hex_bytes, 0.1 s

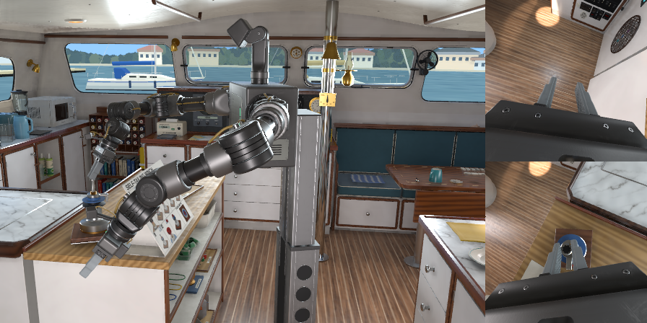R -586 457 1666, -44 85 -28, -53 0 85, 20. L -379 516 1008, -64 77 -1, -1 0 100, 37. Camera 707, 0 23 97, 100 -1 0

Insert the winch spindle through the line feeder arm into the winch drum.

7B5800884800800800EC0800800800800800800A9D
